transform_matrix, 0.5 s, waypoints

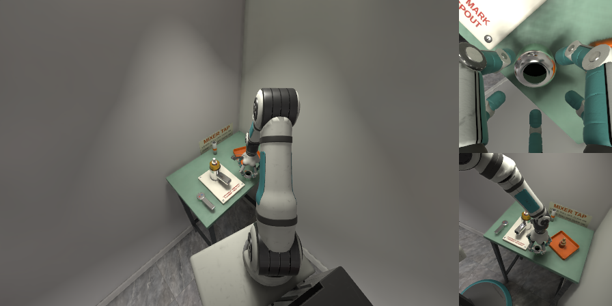R 506 -225 79, 0 0 -100, 27 -96 -1, 83, tips 0 -49 147, 47 -15 147, 29 40 147, -29 40 147, -47 -15 146. Base. Head -26 47. Camera 15 150 887, 61 -30 -74, -44 -90 0
matrix: 0.963 0.270 -0.005 0.506 0.270 -0.963 0.004 -0.225 -0.004 -0.005 -1.000 0.079; gripper: 0.083; thumb: 0.000 -0.049 0.147; index: 0.047 -0.015 0.147; middle: 0.029 0.040 0.147; ring: -0.029 0.040 0.147; little: -0.047 -0.015 0.146
base: 0.000 0.000 0.000
head: -0.458 0.825

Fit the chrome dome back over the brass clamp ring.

matrix: 0.963 0.269 0.000 0.506 0.269 -0.963 0.002 -0.224 0.000 -0.002 -1.000 0.022; ring: -0.029 0.041 0.147
